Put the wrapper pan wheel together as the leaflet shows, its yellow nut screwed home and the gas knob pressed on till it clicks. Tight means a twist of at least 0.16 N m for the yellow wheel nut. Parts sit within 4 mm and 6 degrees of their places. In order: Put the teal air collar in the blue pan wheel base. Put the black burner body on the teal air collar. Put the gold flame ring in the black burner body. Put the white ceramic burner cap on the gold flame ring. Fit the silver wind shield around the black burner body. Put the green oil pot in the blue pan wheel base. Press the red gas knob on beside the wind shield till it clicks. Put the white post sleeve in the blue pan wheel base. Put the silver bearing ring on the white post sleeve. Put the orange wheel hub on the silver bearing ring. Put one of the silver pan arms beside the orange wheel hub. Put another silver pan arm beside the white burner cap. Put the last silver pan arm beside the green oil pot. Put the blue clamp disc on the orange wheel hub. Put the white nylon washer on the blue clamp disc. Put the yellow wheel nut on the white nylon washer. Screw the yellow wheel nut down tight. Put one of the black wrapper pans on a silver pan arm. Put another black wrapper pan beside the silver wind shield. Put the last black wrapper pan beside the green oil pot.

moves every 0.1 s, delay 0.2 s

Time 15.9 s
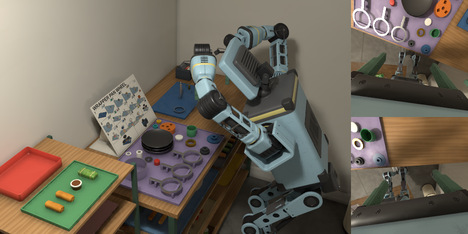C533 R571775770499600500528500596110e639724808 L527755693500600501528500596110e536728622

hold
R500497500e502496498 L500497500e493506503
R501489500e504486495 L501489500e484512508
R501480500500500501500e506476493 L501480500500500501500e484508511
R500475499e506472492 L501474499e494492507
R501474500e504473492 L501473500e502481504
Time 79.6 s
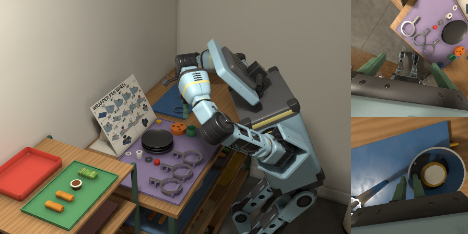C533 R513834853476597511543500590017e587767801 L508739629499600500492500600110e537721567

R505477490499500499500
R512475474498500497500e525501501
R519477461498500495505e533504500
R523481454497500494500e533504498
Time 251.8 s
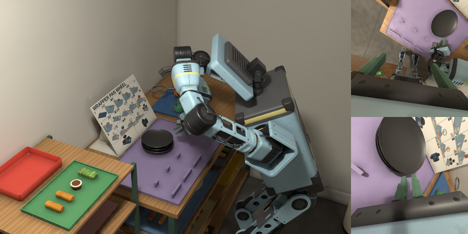C533 R498821707444573540451432554012e530743753 L504739648500600500509500600110e522720582

R497507479503484494500e497497489
R495510486502488495500
R494510493501493497500
R496507498500497499500
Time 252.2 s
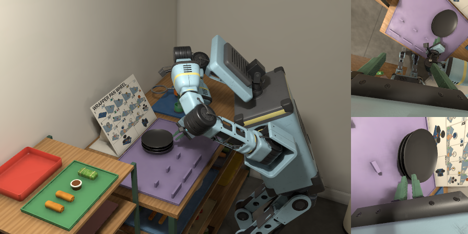C533 R497824697442576530433435536012e528742748 L504740648500600501509500600110e522721583

R498503500500499500500
hold
hold
R496504501
R491507502
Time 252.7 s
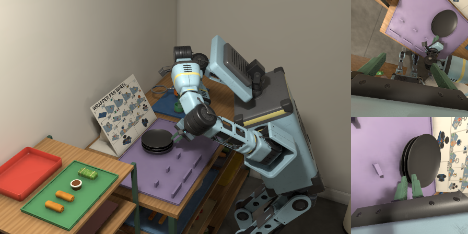C533 R496826696442577528431436532012e528743747 L504739648499600501509500600110e522721583

R490509502
R491509503
R493506503
R494502503
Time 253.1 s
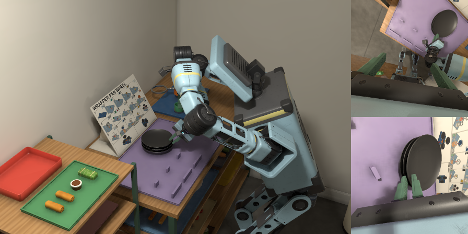C533 R493828697442577528431436532012e527745747 L504739648499600501509500600110e522721583

R495501503
R495502503
R495503502
R496504502
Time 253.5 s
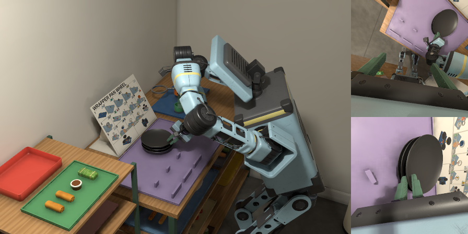C533 R490831698442577528430436532012e527747748 L504739648499600501509500600110e522721583

R498503501
hold
hold
R500500500500500500488
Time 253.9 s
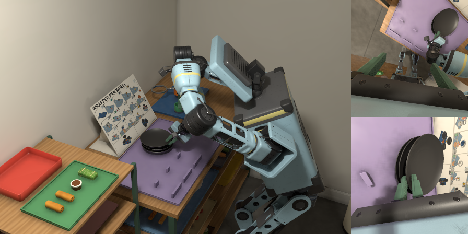C533 R488832699442577528431436532012e527748749 L504739648499600501509500600110e522721583

hold
hold
hold
hold
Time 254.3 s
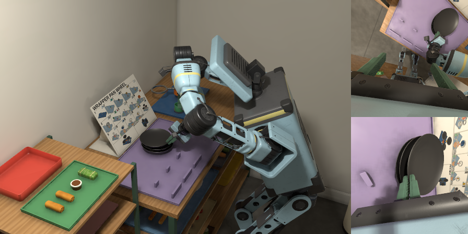C533 R488832699442576528431435532004e527748748 L504739648499600501509500600110e522721583

hold
R500490500
R500480504e507483506
R500474519
R501474534
R501478545
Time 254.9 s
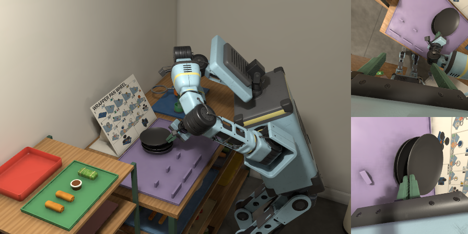C533 R488828700443577528430436532004e528744750 L504739648500600501509500600110e522721583

R500478549
R501480550e537500549
R501480550e539507546
R501481550e542511544
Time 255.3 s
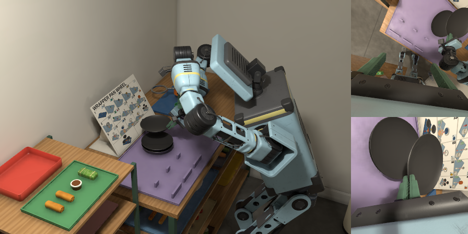C533 R488818718442577527430436532004e540738768 L504739648499600501509500600110e522721582

R500480549501500501500e543512539
R501481550e545517536
R501481550
R501483551
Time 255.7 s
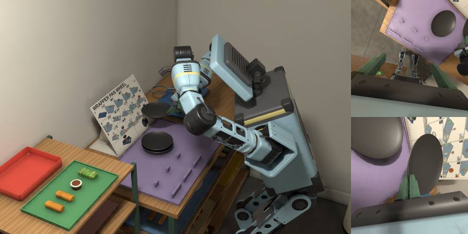C533 R489810740443577528430436532004e558742787 L504739648499600501509499600110e522721582

R500482551
R500485551501500501500
R500488552
R500492553
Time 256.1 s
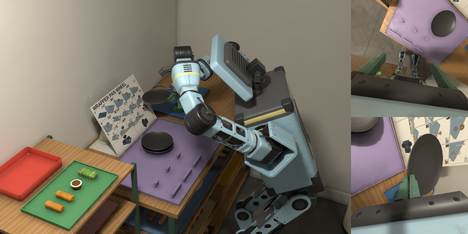C533 R489802762443577528430436532004e577749799 L504739648499600501509499600110e522721582

R501496553
R501499553
R501500553
R501502553
